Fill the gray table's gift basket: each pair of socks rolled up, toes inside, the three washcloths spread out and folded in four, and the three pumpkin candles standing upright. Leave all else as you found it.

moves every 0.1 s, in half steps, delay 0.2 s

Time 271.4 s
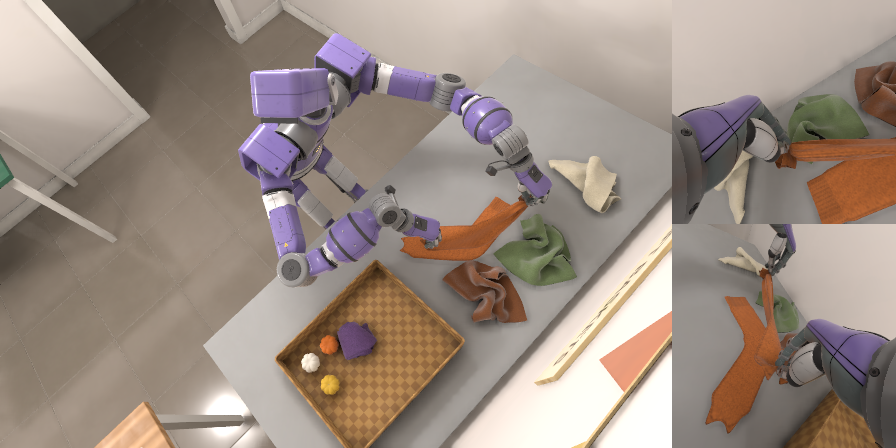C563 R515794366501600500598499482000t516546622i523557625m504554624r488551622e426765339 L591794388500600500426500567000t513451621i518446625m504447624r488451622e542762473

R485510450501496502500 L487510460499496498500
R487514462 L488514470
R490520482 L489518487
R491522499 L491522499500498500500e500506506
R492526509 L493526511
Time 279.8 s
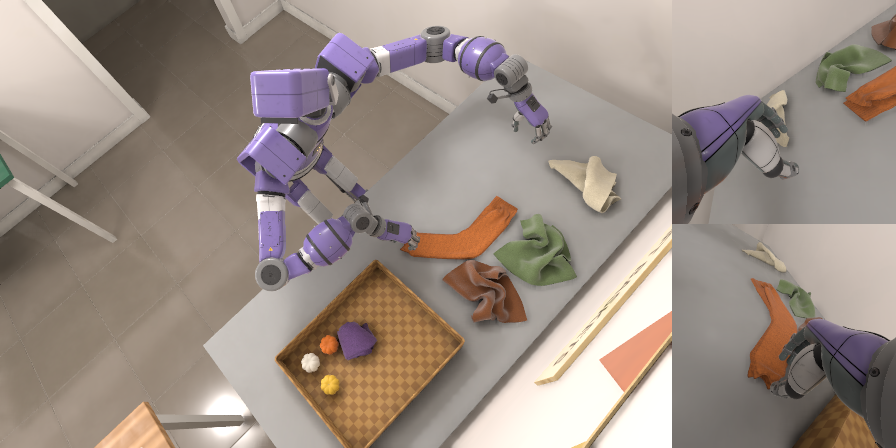C563 R498816376507600499599493487037t515521624i521573625m504573625r487573622e405774341 L601794448500600500429500570052t514487624i521420625m504420626r487419622e538759523

R503508503501500497500t500504500i500499500m500499500r500498500
R504516507501500496500t501509498i500496499m500498499r500497500e499504503
R504522507501500496500t500503500i500499500m500499500
R506522506498500494500t501508498i500496499m500497499r500497500
R506522506t500499501i500500501m500499501
R504522507499500496500t500498500i500499500m500498500r500497500
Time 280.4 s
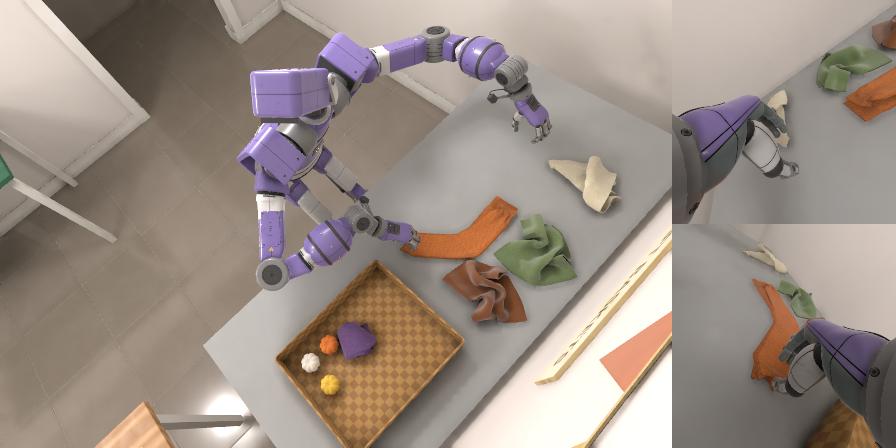C563 R499819377509600499599491487030t515526624i521571625m504572625r488571622e405775342 L601794448500600500429500570052t514487624i521420625m504420626r487419622e538759523

R504522505501500496500t500504500i500497500m500498500
R503524503t500500501i500498500m500498500
R503524501t500502500m500499500
R500522500t500509498i500494499m500496499
R500514500t500499500i500499500m500498500
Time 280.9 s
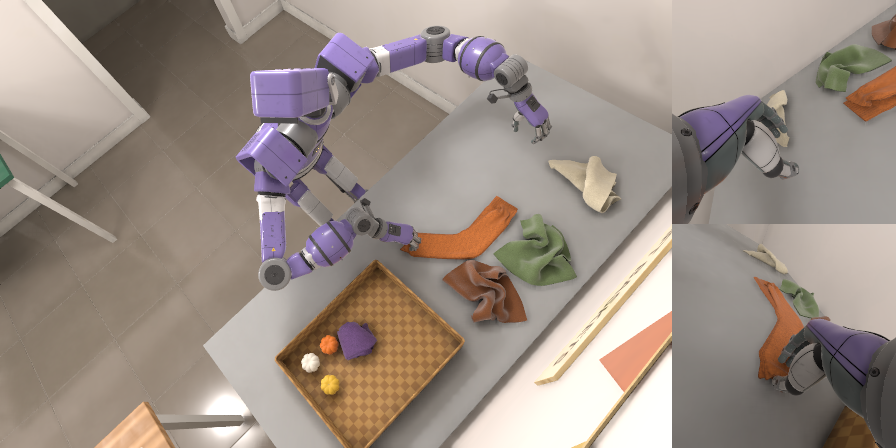C563 R500825378512599499598488486025t515529624i521568625m504569625r488567622e405779343 L601794448500600500429500570052t514487624i521420625m504420626r487419622e538759523

hold
hold
hold
R502500499499502496500t500501500i500498500m500498500r500498500
Rt500504499m500499500r500494500
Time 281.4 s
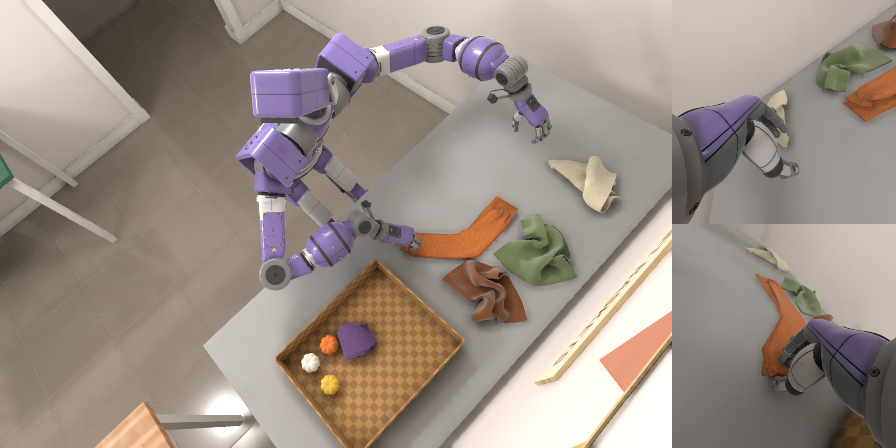C563 R500827378512599499598488487023t515528624i521566625m504567625r488567622e405780344 L601794448500600500429500570052t514487624i521420625m504420626r487419622e538759523

R502500499499500496500t500501500m500498500r500497500
R504500499498500494500t500503500i500496500m500495500r500495500
R504500499498500494500i500496500
R502500499498500494500t500503500i500496500m500495500r500495500
R502500499501500496500t500503500i500495500m500495500
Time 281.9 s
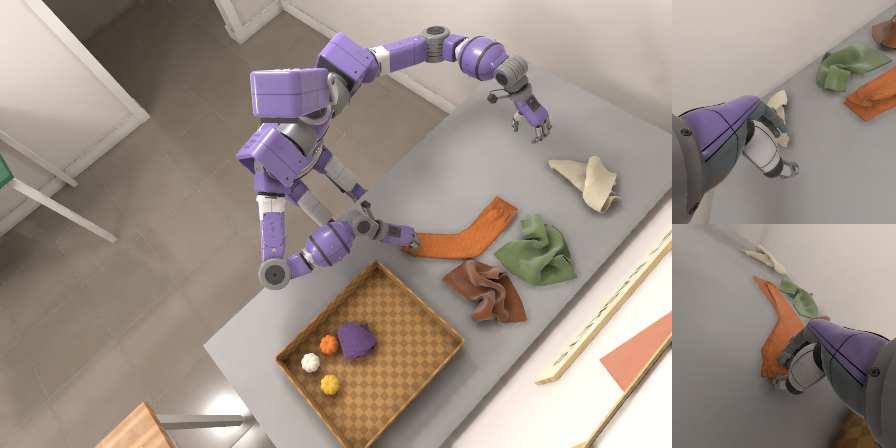C563 R501827378516599497598484486017t515531624i521562625m504562625r488561622e404781345 L601794448500600500429500570052t514487624i521420625m504420626r487419622e538759523

R503502501501500496500t499503500m500495500r500495499
R504502501499500496500t499503500i500495500m500495500r500494499
R504500499499500496500t500504500i500495500m500495500r500494500
R502500499t500504500i500495500m500495500r500495500
R500500500499500498500t500504500i500494500m500495500r500495500
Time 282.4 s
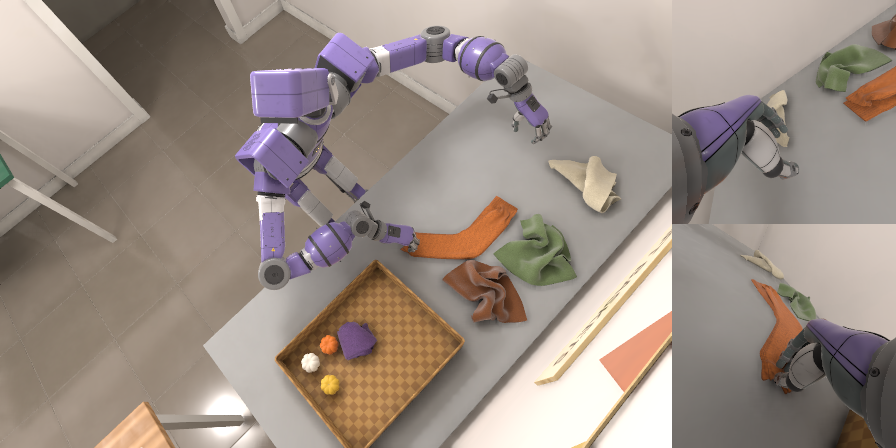C563 R502827378520598497597479486004t515536624i521555626m504554625r487553622e403782345 L601794448500600500429500570052t514487624i521420625m504420626r487419622e538759523

Rt500504500i500494499m500494500r500496500
Rt500505500i500494498r500497500
Rt500506500i500496499
Rt500508499i500497499
Rt500509499
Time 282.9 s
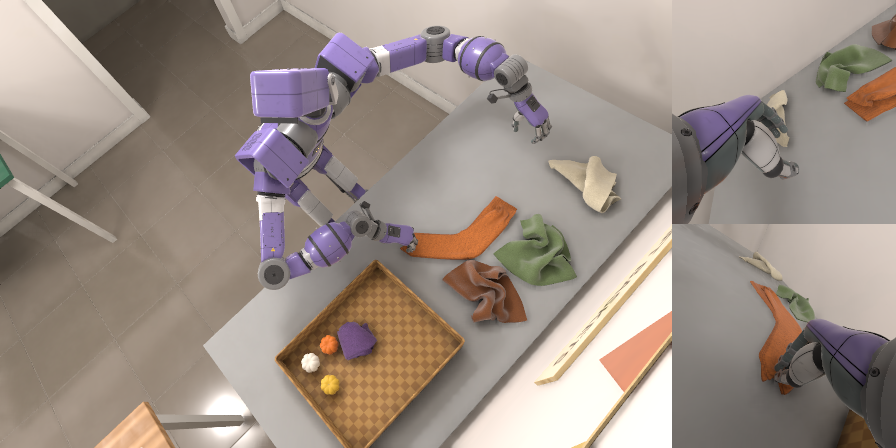C563 R502827378521598496597478486000t515537625i521549625m504550627r487547622e402782345 L601794448500600500429500570052t514487624i521420625m504420626r487419622e538759523

Rt501507498m500496498
Rt502515494i499492497m500494497
Rt503522490i498487495m501493496
Rt503523490i498486494m501493496
hold
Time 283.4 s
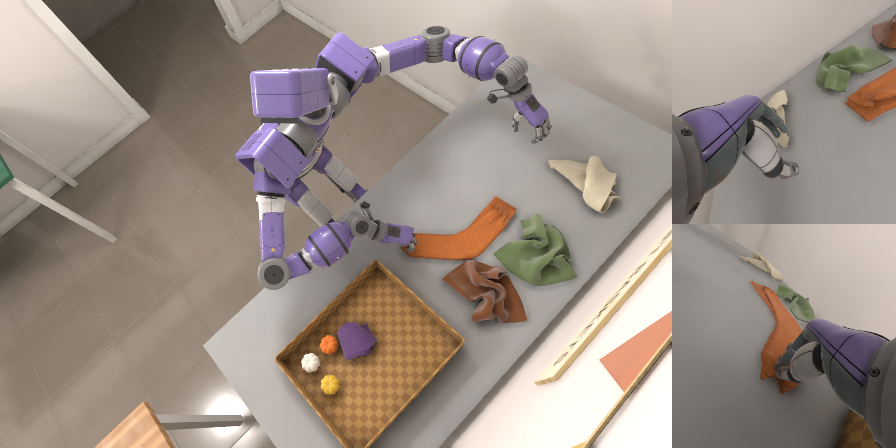C563 R502827378521598496597479486000t514543625i522550626m504546625r487547622e402782345 L601794448500600500429500570052t514487624i521420625m504420626r487419622e538759523

hold
Ri494490496
hold
Ri496489495
hold
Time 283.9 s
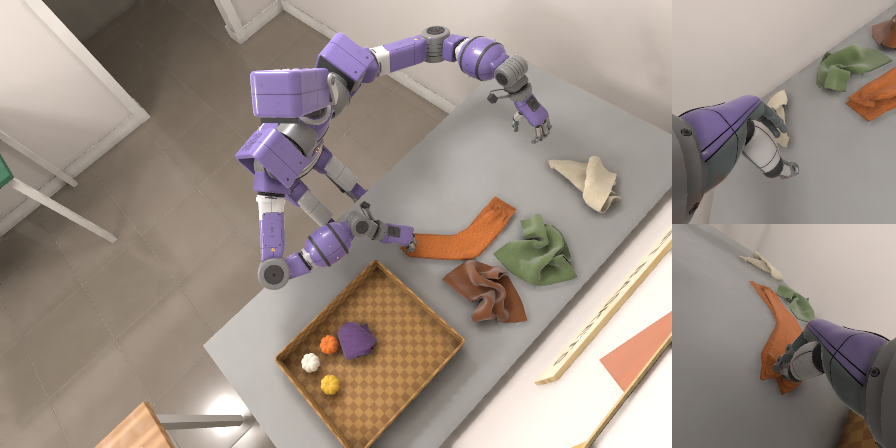C563 R502827378521598496597479486000t513550622i521548625m503546625r487547622e402782345 L601794448500600500429500570052t514487624i521420625m504420626r487419622e538759523

hold
Rt503514493m502494497
R502498499501500504500i495492496
R508490497503500516500
R513484496505500528500i496490496
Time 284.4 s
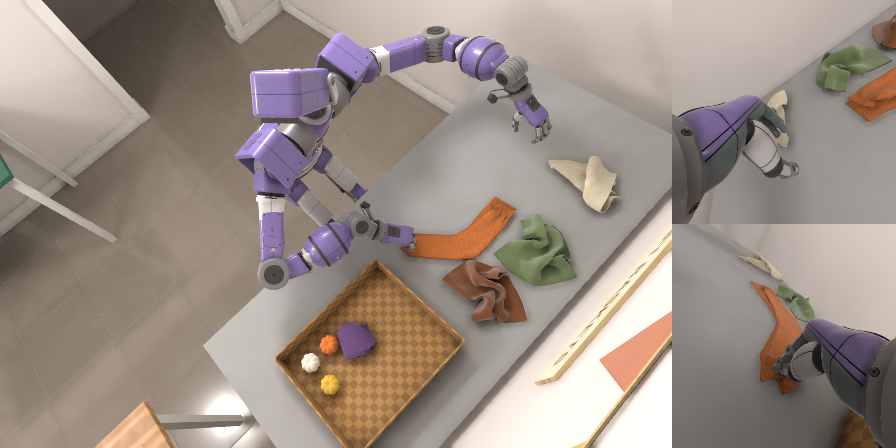C563 R502827378521598496597479486000t515551622i525545624m504546625r487547622e402782345 L601794448500600500429500570052t514487624i521420625m504420626r487419622e538759523

R516480497505500534500
R516480499505498534500i497489495e568478490 L500500500500502500500
R518484498505498532500i495491496e570478493
R520488497505500532500
R520490497505500532500t500492503i498503501m499504500r500504500
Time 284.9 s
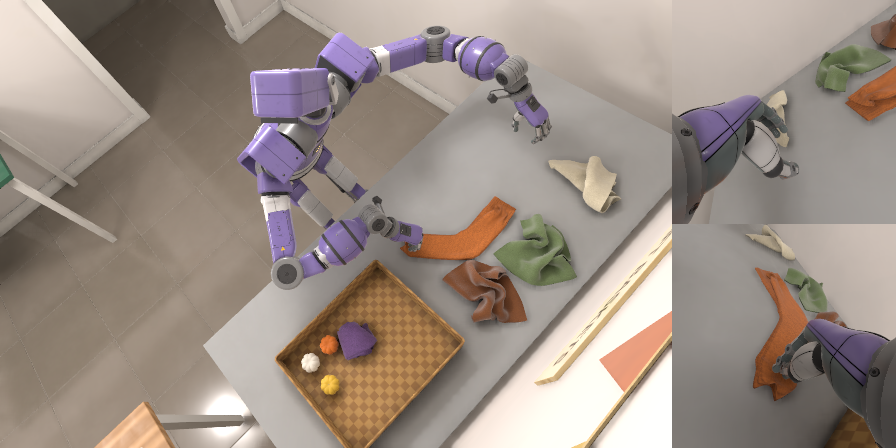C563 R505823377496600501599504487000t515551621i524547625m505546625r487547622e415779343 L601794448500600500430500571052t514487624i521420625m504420626r487419622e538759523

R522488497505500532500
R520490497505500532500
R522492497505500532500t500493502i500501501
R526498495503500535500t500492501i501501500m500502501
R528502495503500533500i501502500
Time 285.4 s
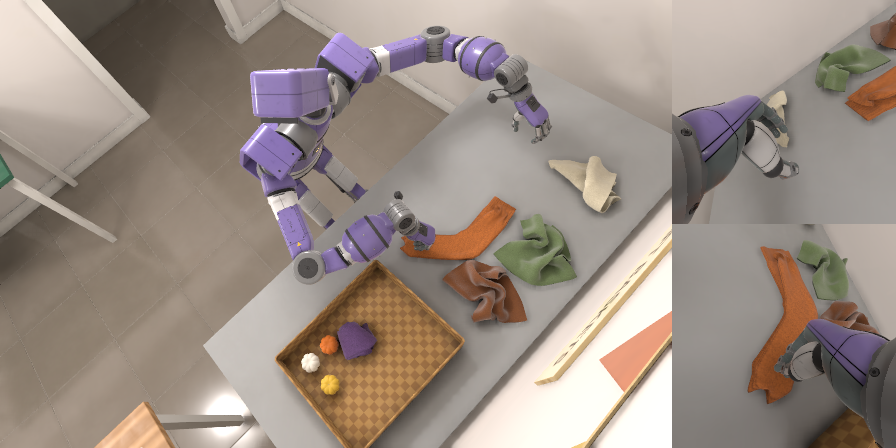C563 R509820377467594505594533487000t514552621i522550625m503549625r487551622e432775344 L601794448500600500430500571052t514487624i521420625m504420626r487419622e538759523

R528504497505500532500t499492501
R530506496505500532500t499494501i501502501
R530508496503500533500t498495501i502503501m499503502
R526506495503500527500t498495500
R514502497501500515500t497495500
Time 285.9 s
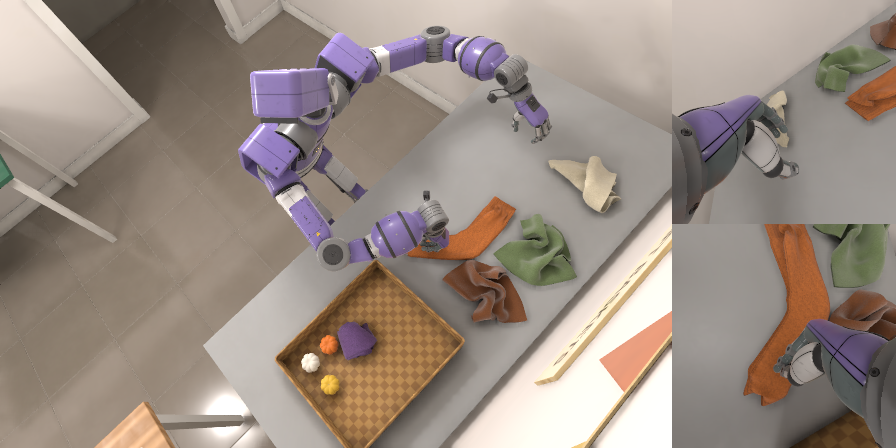C563 R515821376441580509579560489000t514550620i523548625m504548624r487551622e451772351 L601794448500600500430500571052t514487624i521420625m504420626r487419622e538759523

Rt497494500i502504501
hold
R500500500t496495501i502505502
R498500501500500494500t496494502i503504502m499503502
R490498501498500482500t496491502i501504501m499505502r500502500
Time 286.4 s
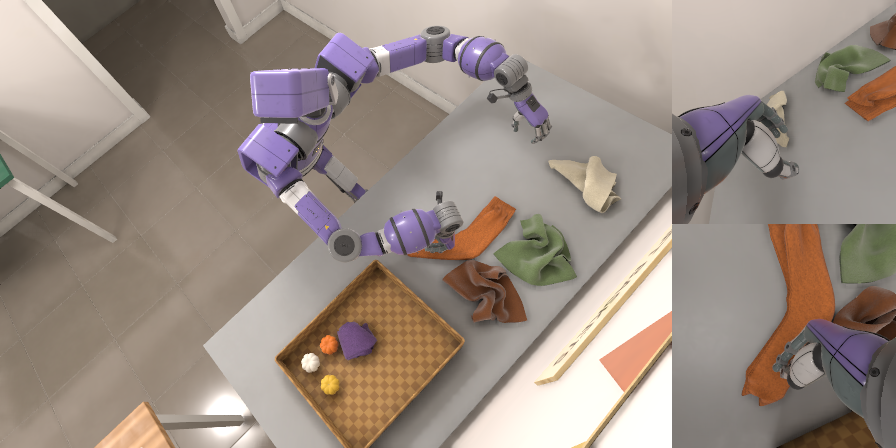C563 R517821376433574509573568490000t514549618i525549625m503548625r487551622e459770357 L601794448500600500430500571052t514487624i521420625m504420626r487419622e538759523

R482494502496500470500t496486502i500507501m499509502r500506500
R480494503495500466500t496486502i500510502m499511502r500507500
R480494503495500466500t499491502i499509502m501507500r500506500e435506465
R480496505495500468500t501496502i499508501m501504499r500504500
R480494503497500465500t502497502i499507500m501503499r500504500
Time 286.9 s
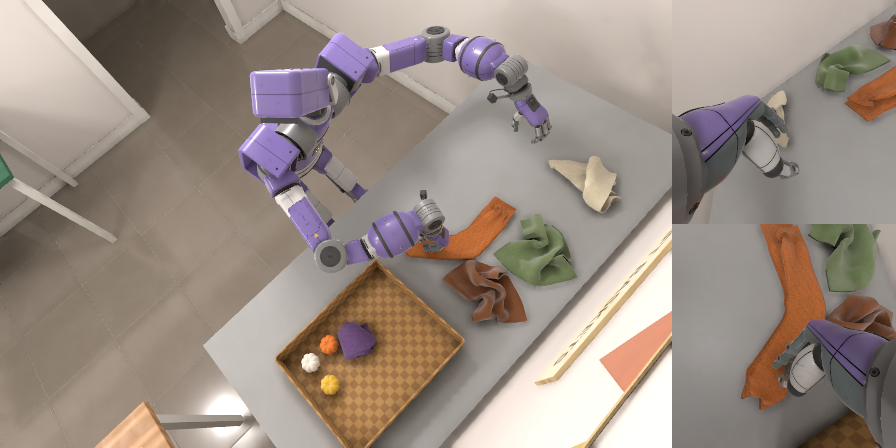C563 R515820376450587507586550488007t510535621i525555627m502558627r487557622e449772350 L601794448500600500430500571052t514487624i521420625m504420626r487420622e538759523

R480494503497500465500t502499501i500506499
R478496503497500465500t502498501i499508500m501503500r500503500
R479498505495500468500i499506499r500502500
R480500503497500472500t502497501i499503499m500503500r500503500
R480504503497500478500i499501499m500503500r500503500
